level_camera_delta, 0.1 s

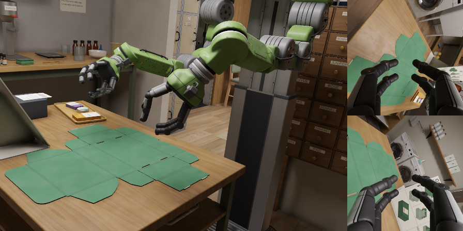R -242 222 961, -29 31 -90, -53 -84 -12, 30, tips 18 -23 147, 18 23 146, -18 23 146, -18 -23 147. L -27 235 700, -62 79 1, -79 -62 1, 30, tips 18 23 147, 18 -23 147, -18 -23 147, -18 23 147. Base. Camera 1277, 3 30 96, 100 -9 0

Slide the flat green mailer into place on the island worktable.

R501526503524485510501i500500500m500500500r500500499 L500500500500500500501t500500500i500499500m500499500r500501500 B500500500
